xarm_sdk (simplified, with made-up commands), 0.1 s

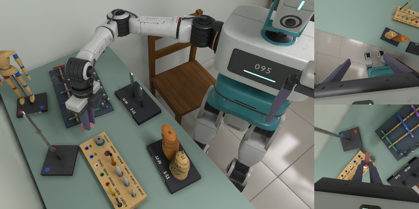R 482 -468 142, 13 -3 -99, -98 -16 -12, 20. L 349 128 418, 0 0 -100, 0 -100 0, 128. Base. Camera 761 -12 884, -52 -31 -80, -51 86 0
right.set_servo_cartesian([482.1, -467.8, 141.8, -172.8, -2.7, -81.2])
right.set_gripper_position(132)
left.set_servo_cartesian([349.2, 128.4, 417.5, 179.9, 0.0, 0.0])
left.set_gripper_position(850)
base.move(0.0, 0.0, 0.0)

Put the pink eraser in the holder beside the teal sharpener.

right.set_servo_cartesian([486.1, -452.3, 147.7, -172.7, 6.1, -83.7])
right.set_gripper_position(100)
left.set_servo_cartesian([349.3, 128.4, 417.5, 179.9, 0.1, 0.0])
